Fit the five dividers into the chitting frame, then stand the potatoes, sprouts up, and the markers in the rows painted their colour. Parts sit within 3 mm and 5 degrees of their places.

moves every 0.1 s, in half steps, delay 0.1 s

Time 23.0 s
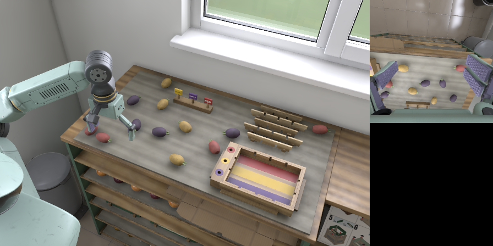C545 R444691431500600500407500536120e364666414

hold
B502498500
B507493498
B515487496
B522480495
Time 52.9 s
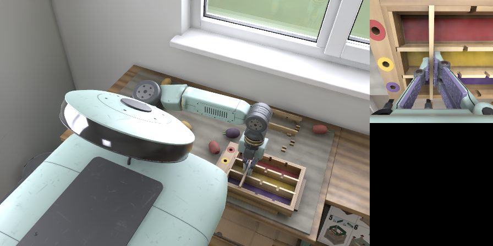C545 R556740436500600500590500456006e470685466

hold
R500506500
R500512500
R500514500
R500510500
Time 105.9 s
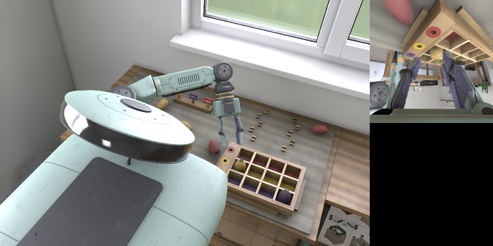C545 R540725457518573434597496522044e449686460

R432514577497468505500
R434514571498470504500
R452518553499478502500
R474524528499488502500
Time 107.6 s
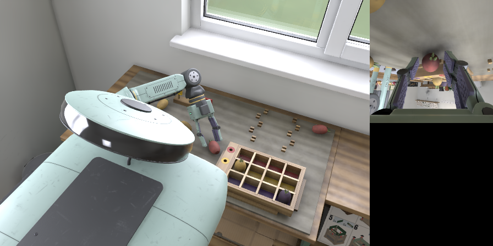C545 R525742472533572439588500548050e434694453

hold
R500500500
hold
R500500500500500500476
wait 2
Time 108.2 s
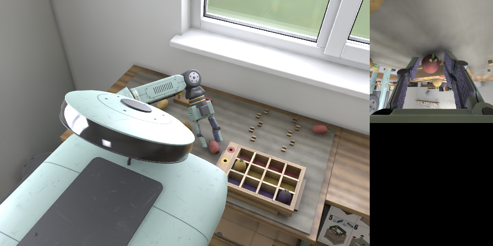C545 R525743472533572439588500548048e433694453

hold
hold
hold
hold
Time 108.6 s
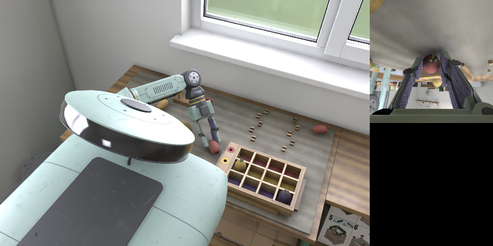C545 R525743472533572439588500548034e433695453

hold
R502488501
R503466499500500500490
R503448497502502501500
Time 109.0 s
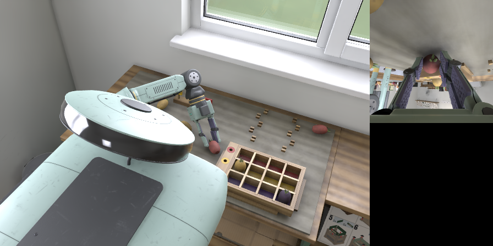C545 R525742472533572439588500548034e433694453

R507444494505504503500
R515446491509506504500
R519454487511508505500
R525462483515510505500
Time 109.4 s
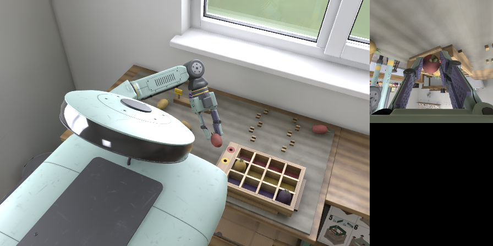C545 R527730471530575442589499545033e436687453

R529472480519512507500
R534480478523514508500e529480509
R539488476525516507500e529500518
R545494474528518506500e535502520
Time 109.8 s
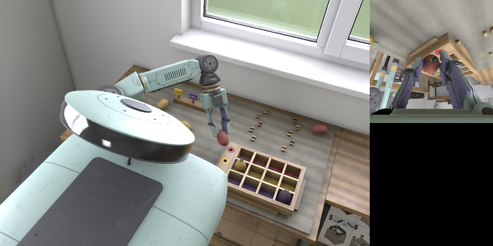C545 R533724467521585451593498537033e441679453

R548498472530518507500e540494518
R549498470532518506500e544498520
R549498470533518504500e544496518
R548500472532518502500e546500519
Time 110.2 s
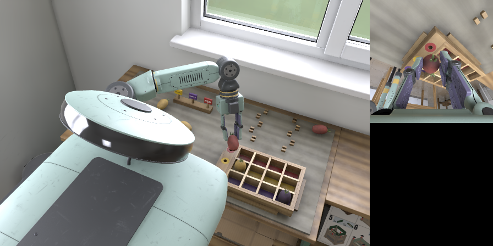C545 R543723460511595469597496523033e450679457

R549498470532518502500e551490514
R549498470532518502500e550488512
R549498470533518500500e555496514
R548498472532518497500e555502514
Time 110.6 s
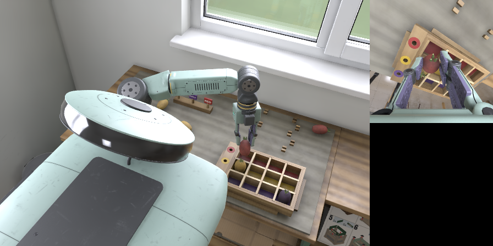C545 R554723454506600493600494508033e461677461

R550498472533518495500e560506514
R551498471533518495500e557490504
R549498470533518495500e556478497
R549498470532518493500e561494502
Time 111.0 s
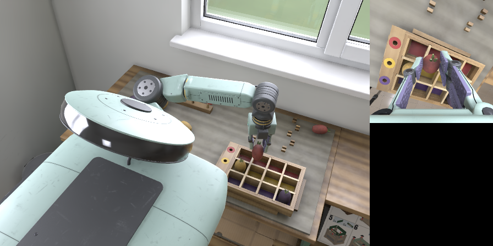C545 R565722448509598517599492493033e474677463

R551498471533516491500e559496501
R551498471531516490500e561496497
R551496471531518490500e562504500
R551496471532518488500e560498494
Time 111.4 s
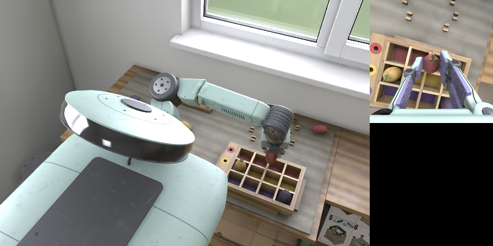C545 R576722441518590539597490478033e487675463

R551496471531516486500e553482485
R552498469529516485500e553486485
R548500472526516486500e557508491
R536508479520512489500e546518497
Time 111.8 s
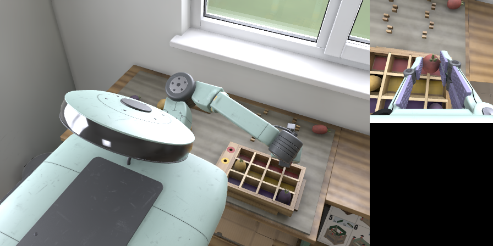C545 R588721434532577555592488463033e500673460

R519518487512506492500e527512499
R505518494
R501508498
hold
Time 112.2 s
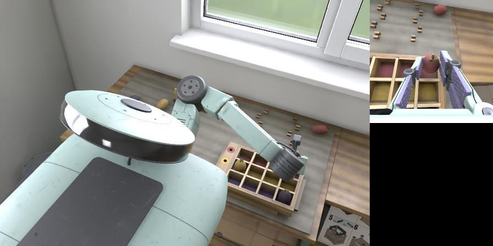C545 R593724431540568561589486457033e507675460

hold
R500514500
R497530501502500501500
R498540499
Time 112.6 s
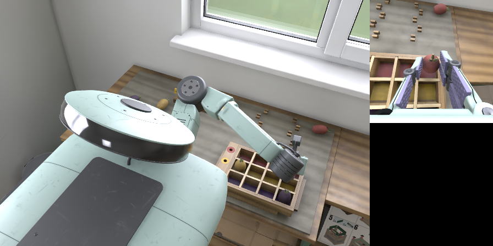C545 R593725431540569561589486457033e507676460

R500538500
R500526500
R500516500
hold
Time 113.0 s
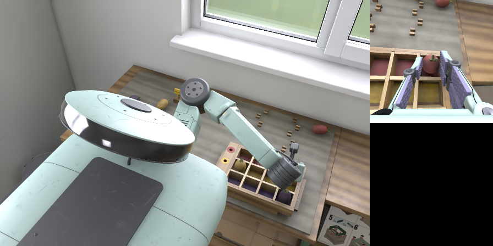C545 R593733431540568561589487457033e509679461

hold
hold
R500500500500500500511
hold
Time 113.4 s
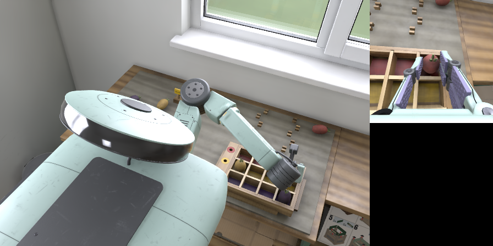C545 R593734431540568561589487457033e509679461

hold
hold
hold
hold
R500488500
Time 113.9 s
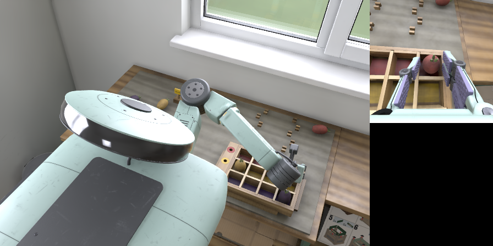C545 R593734431540568561589487457044e509679461

R501468503500502500500
R510462516499510502500
R523476537500524504500
R532490554500532504500
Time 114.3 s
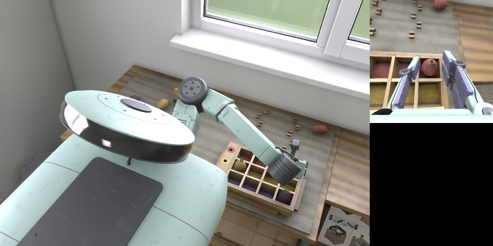C545 R594729432541569560588488454044e506677461

R537498559500536504500
R538500561500540504500
R538500561501540503500
R538500561501540503500
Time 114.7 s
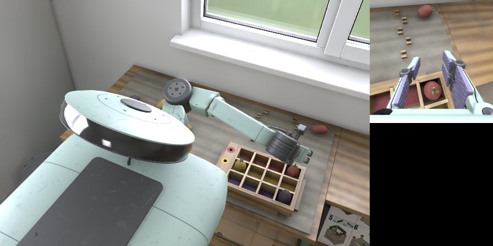C545 R601727445553571547573491432044e494683466

R539500560501538503500
R538500561501540503500
R538502561500540504500
R537502563503540503500
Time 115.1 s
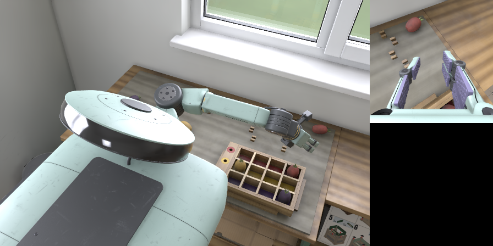C545 R610727458562572531551493414044e487691469

R537502559503538503500
R537500559503538503500
R537500559503538503500
R538500561503538503500
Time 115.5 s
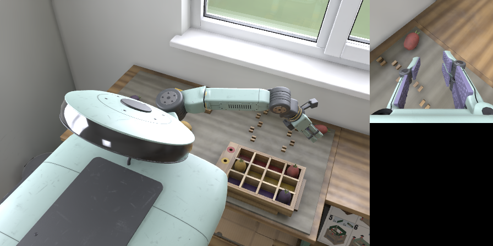C545 R618728471565574513524496403044e489698470

R539500560504538502500
R537502559505538503500
R533506557505536503500
R526510545504528500500
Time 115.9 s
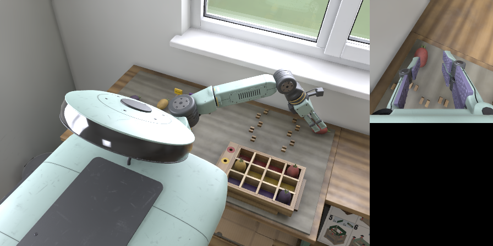C545 R626728484565576495495498400044e501704469

R515520525503514499500
R505518509503504499500
R501508503
R499502502502500501500
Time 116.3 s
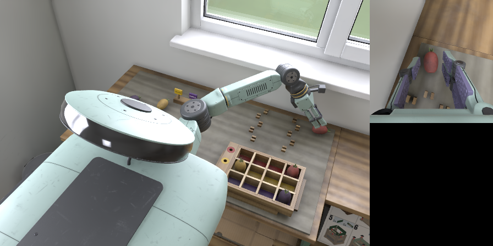C545 R630731490563576487481499402044e509707468

hold
hold
R503518499500500500506
R508536497
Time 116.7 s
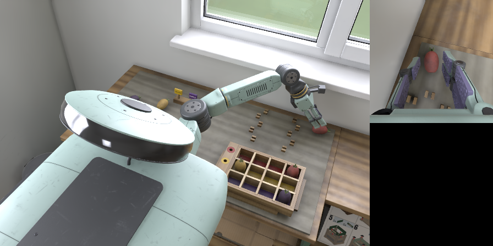C545 R630731491563577488481500402044e509707468

R510544498
R510542498
R508532497
R506522496
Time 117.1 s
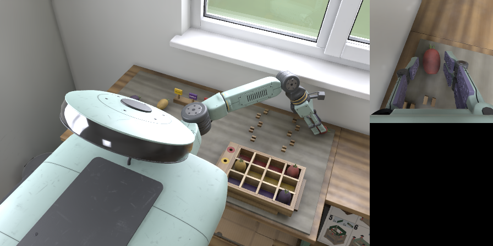C545 R632740490563577487481500402050e510711468

R503510499
R502502501
hold
hold
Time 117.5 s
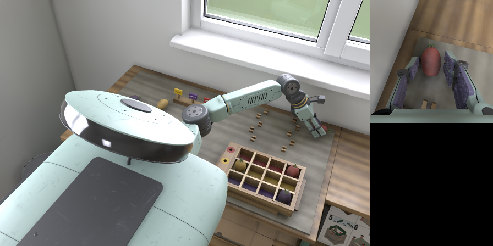C545 R633743490563577487481500402050e510713467

R500500500500500500476
hold
hold
hold
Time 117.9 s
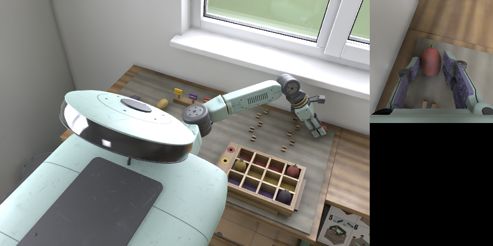C545 R633743490563577487480500402044e511713467

hold
hold
hold
hold
